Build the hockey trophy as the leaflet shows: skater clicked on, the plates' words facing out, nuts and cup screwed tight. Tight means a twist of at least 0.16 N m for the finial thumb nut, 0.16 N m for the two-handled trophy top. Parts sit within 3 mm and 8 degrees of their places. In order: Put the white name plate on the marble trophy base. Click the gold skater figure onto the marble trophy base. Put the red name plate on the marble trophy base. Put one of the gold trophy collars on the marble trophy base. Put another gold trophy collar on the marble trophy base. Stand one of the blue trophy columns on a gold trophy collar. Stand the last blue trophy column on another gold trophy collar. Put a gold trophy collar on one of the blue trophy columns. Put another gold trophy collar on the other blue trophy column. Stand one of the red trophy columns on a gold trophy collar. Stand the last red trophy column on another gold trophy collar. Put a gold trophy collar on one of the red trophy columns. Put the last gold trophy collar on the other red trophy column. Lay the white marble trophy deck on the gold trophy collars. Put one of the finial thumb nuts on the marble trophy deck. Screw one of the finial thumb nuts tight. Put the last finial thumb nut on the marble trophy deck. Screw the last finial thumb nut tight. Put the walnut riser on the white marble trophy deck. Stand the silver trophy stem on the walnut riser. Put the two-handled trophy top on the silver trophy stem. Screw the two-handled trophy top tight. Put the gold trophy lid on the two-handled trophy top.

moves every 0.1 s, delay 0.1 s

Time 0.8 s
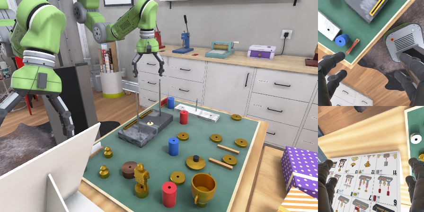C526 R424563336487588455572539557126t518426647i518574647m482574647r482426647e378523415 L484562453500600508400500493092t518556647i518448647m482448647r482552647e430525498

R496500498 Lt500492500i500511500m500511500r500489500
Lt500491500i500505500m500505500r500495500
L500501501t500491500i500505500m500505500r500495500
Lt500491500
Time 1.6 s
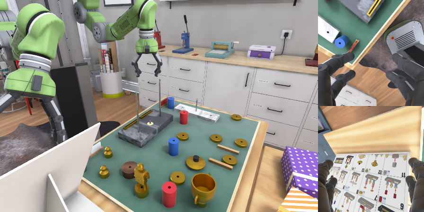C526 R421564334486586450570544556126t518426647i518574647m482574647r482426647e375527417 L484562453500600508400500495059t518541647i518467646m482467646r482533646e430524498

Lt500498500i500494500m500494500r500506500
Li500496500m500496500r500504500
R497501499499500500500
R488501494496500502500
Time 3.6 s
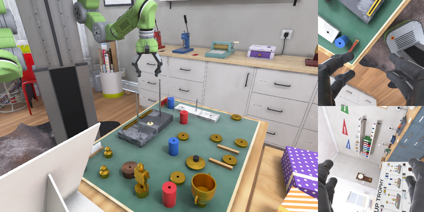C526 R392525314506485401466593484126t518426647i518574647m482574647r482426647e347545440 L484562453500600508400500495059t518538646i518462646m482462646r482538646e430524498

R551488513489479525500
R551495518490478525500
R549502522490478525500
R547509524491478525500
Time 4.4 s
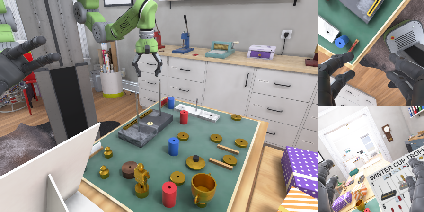C526 R433528333572489432441540430126t518426647i518574647m482574647r482426647e346540441 L484562453500600509400500495059t518538646i518462646m482462646r482538646e430524498

R523538531494480528500
R517540531495481528500
R511543531495481529500
R506543530495482529500
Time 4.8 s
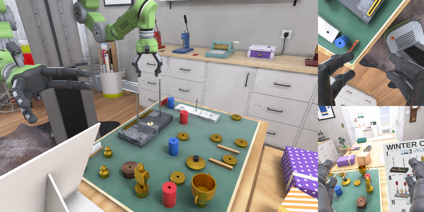C526 R443546347587517454452509412126t518426647i518574647m482574647r482426647e346536441 L484562453500600508400500495059t518538646i518462646m482462646r482538646e430524498

R501542529496482529500
R495541528496482529500
R490539526496483529500
R484536524496484530500
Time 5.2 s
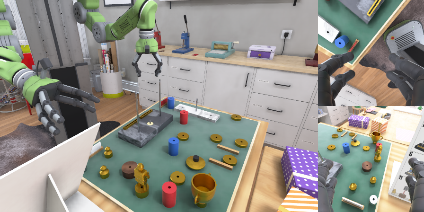C526 R442565360582551474478485403126t518426647i518574647m482574647r482426647e347533441 L484562453500600508400500495059t518538646i518462646m482462646r482538646e430524498

R479532522497484530500
R473528519497485530500
R468523516496486530500
R464517514496486531500
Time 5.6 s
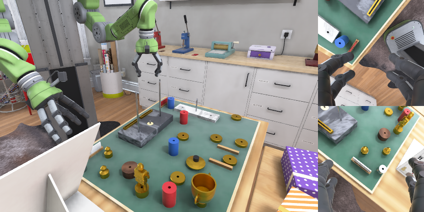C526 R430579369557581485510475404126t518426647i518574647m482574647r482426647e348530440 L484562453500600508400500495059t518538646i518462646m482462646r482538646e430524498

R461511511497487531500
R459504507496488532500
R456497504496488532500
R455488502496489532500
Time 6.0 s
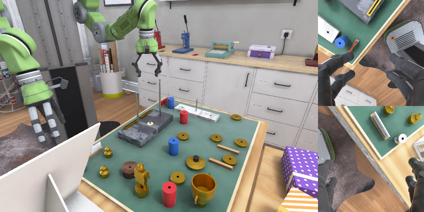C526 R412583372517597485539479410126t518426647i518574647m482574647r482426647e349527440 L484562453500600508400500495059t518538646i518462646m482462646r482538646e430524498

R455482500496490531500e507495497
R460478499496492528500e506499497
R467478498496494524500e506497498
R477481498497496518500e505495498
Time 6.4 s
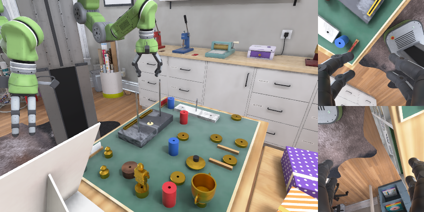C526 R392574371479595477557493418126t518426647i518574647m482574647r482426647e351525439 L484562453500600508400500495059t518538646i518462646m482462646r482538646e430524498

R486487499498498512500e504499498
R493494500499499506500e503500498
Re502500499
hold
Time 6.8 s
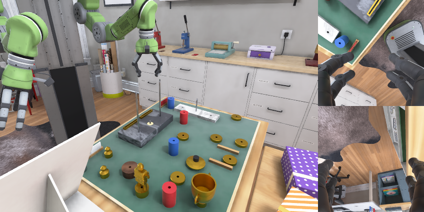C526 R386569370466590474560500420126t518426647i518574647m482574647r482426647e352524439 L484562453500600508400500495059t518538646i518462646m482462646r482538646e430524498

hold
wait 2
R499498501e501497499 L499498501e500495500
R499492501e501491499 L499492501e500489500
R499487500e501486499 L499487500e500484500
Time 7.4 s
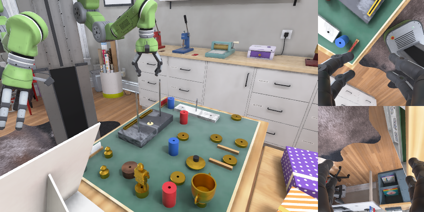C526 R386568370466590474560500420126t518426647i518574647m482574647r482426647e352524439 L484561453500600508400500495059t518538646i518462646m482462646r482538646e430524498

R499487501e501485499 L499488500e500485500
R499493501e501491500 L499494501e500491500
hold
hold
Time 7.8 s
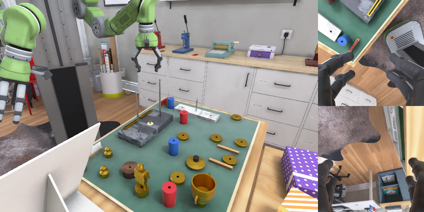C526 R386564370466590474560500420126t518426647i518574647m482574647r482426647e352519439 L484557453500600508400500495059t518538646i518462646m482462646r482538646e430519498

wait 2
L499500501
B503497507
B510491521
B519485538
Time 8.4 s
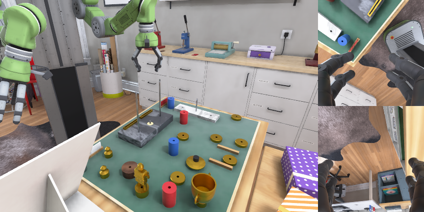C526 R387564370466590474561500421126t518426647i518574647m482574647r482426647e352519438 L484557454500600508400500495059t518538646i518462646m482462646r482538646e430518497

B527480552
B531477561
B533475565
B532476563
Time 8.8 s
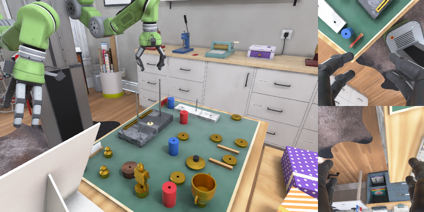C526 R404564361470590469572500430126t518426647i518574647m482574647r482426647e360519423 L488557458499600508402500480059t518538646i518462646m482462646r482538646e428518493

B528479556
B521484544
B513490528
R498499505499500500500 B505496513
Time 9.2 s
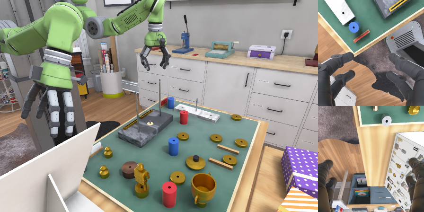C526 R426564352476590465582500443126t518426647i518574647m482574647r482426647e372519407 L493557461497600508407500464059t518538646i518462646m482462646r482538646e427518487

R498499503 B504494512
B508486525
B514478542
B518472555
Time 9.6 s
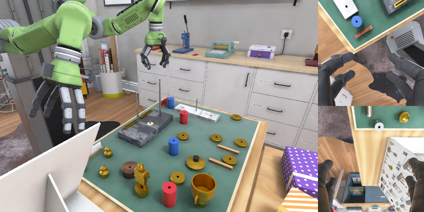C526 R432563353478590462586499448126t518426647i518574647m482574647r482426647e375519402 L492557466497600507409500459059t518538646i518462646m482462646r482538646e426518486

B522467563
B523465566
B521468562
B518473554
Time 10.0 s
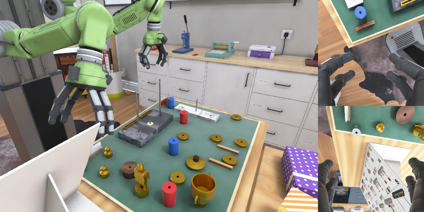C526 R451564347485590459594500465126t518426647i518574647m482574647r482426647e386519388 L490557469495600507418500443059t518538646i518462646m482462646r482538646e420518479

R499499505 B513480540
B507488524
hold
hold
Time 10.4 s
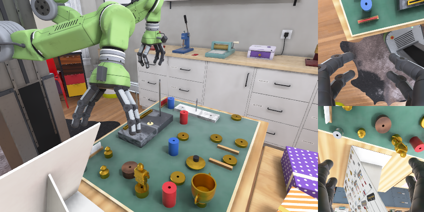C526 R465564347490590458597500477126t518426647i518574647m482574647r482426647e394519379 L488557473494600507426500433059t518538646i518462646m482462646r482538646e417518474

hold
hold
hold
hold
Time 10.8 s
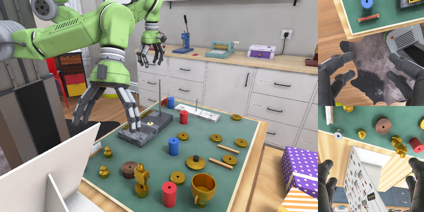C526 R464564348490590457597500477126t518426647i518574647m482574647r482426647e394519379 L487557475495600506426500433059t518538646i518462646m482462646r482538646e417518474

hold
hold
hold
R498496501501501499500t500502500i500498500m500499500r500501500
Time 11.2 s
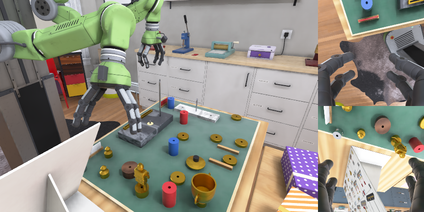C526 R465564348490590458597500477126t518426647i518574647m482574647r482426647e395519379 L487557474494600506426500433059t518538646i518462646m482462646r482538646e417518474

R498494500503502499500t500507500i500493500m500493500r500507500e502498499
R496501501504503499500t500512500i500488500m500488500r500512500e500502499
R494509504505504498500t500511500i500489500m500489500r500511500e496504499
R490519508506505497500t500509500i500489500m500489500r500511500e490506500 Le500498500
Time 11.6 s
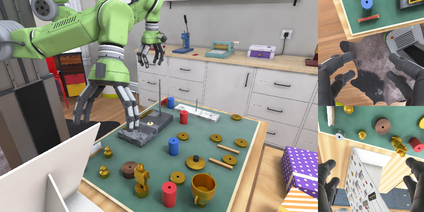C526 R464563348490592461597500474117t518433647i518567647m482567647r482433647e394519379 L487557474494600506426500433059t518538646i518462646m482462646r482538646e417519474

R486526511507506497500t500506500i500489500m500489500r500511500
R482531514508506496500t500504500i500489500m500489500r500511500
R479534516509507495500t500505500i500489500m500489500r500511500
R475534519510508495500t500507500i500489500m500489500r500511500
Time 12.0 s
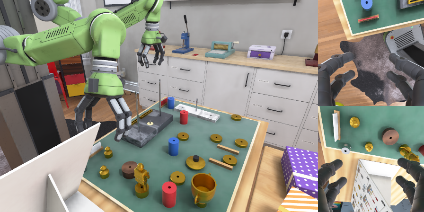C526 R459573353491596472594499466094t518443647i518553647m482553647r482447647e388522379 L487557474494600506426500433059t518538646i518462646m482462646r482538646e417518474

R473530521511509494500t500508500i500489500m500489500r500511500
R472525521510510493500t500508500i500489500m500489500r500511500
R499501500500500500500t500509500i500488500m500488500r500512500
Rt500509500i500488500m500488500r500512500
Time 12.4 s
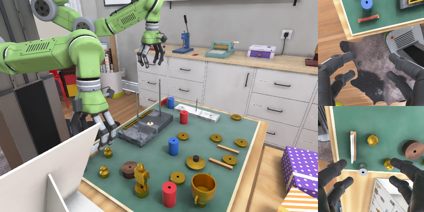C526 R447586362497599487588497453072t518452647i518540647m482540647r482460647e373525381 L487557474494600506426500433059t518538646i518462646m482462646r482538646e417518474

Rt500509500i500488500m500488500r500512500
Rt500510500i500487500m500487500r500513500
Rt500512500i500488500m500488500r500512500
Rt500512500i500494500m500494500r500506500
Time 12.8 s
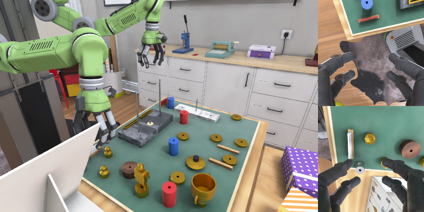C526 R450584359495599484590498457047t518463647i518526647m482526647r482474647e377525380 L487557474494600506426500433059t518538646i518462646m482462646r482538646e417518474

Rt500513499i500496499m500496499r500504499
Rt500503499i500495499m500495499r500505499
Rt500507497i500487495m500487495r500513495
Rt500501500i500499500m500499500r500501500e500494500
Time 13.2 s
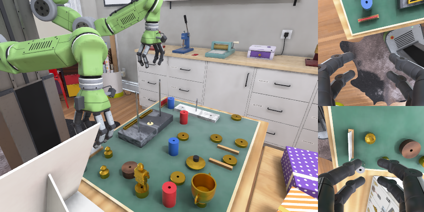C526 R450584359495599484590498457025t518478646i518518647m482518647r482482647e377525380 L487557474495600506426500433059t518538646i518462646m482462646r482538646e417518474

R500497500t500503501i500503501m500503501r500497501
R499493501501501499500t500501501
R499500505503503497500t500501500i500499500m500499500r500501500
R497513509505505496500t500501500i500502500m500502500r500498500
